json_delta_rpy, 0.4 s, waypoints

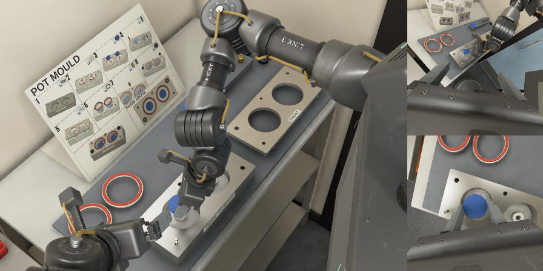R 459 -198 933, 35 5 -94, 15 -99 0, 52. L 459 36 1234, -4 -75 -66, -92 -24 32, 110. Base. Camera 223 426 2001, 17 -61 -78, -97 -26 -1

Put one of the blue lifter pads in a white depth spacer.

{"right": {"position": {"x": -0.3, "y": -1.2, "z": -9.9}, "grip": 0.39}, "left": {"position": {"x": -0.2, "y": -0.3, "z": 0.1}}, "base": {"forward": 0.1, "left": 0.0, "turn_left": 0.0}}
